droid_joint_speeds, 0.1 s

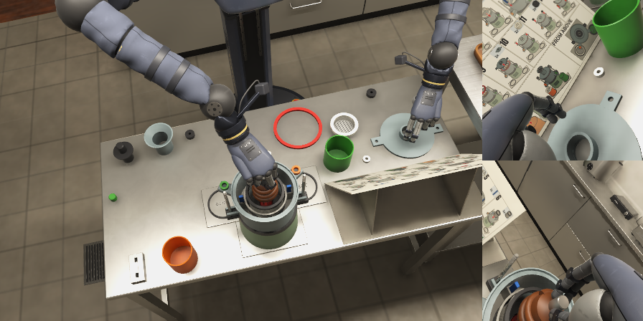R joints -59 142 41 101 75 -28 53, 607 -181 298, 4 0 -100, 93 36 4, 9, tips 15 34 124, 23 59 126, 7 58 125, -10 43 56, -22 41 51. L joints 61 67 -99 94 80 -19 -10, 493 320 64, 0 0 -100, -79 61 0, 82, tips 16 2 125, 24 -94 125, 6 -96 125, -10 -40 66, -21 -39 60. Torso joints 773. Base. Camera 1023 -286 1178, -47 7 -88, 32 94 -9

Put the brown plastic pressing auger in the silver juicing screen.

[-0.21, -0.01, 0.02, 0.00, -0.46, 0.06, 0.35, 1.00, 0.000, 0.000, 0.000, 0.000, 0.000, 0.000, 0.000, 0.000, 0.000, 0.000, 0.000, 0.000, 0.000, 0.000, 0.000, 0.00, 0.00, 0.00, 0.00, 0.00, 0.00, -0.01, 0.31, 0.000, 0.000, 0.000, 0.000, 0.015, -0.001, 0.000, 0.010, 0.000, 0.000, 0.000, 0.000, 0.000, 0.000, 0.000, 0.000, 0.000, 0.000, 0.00]
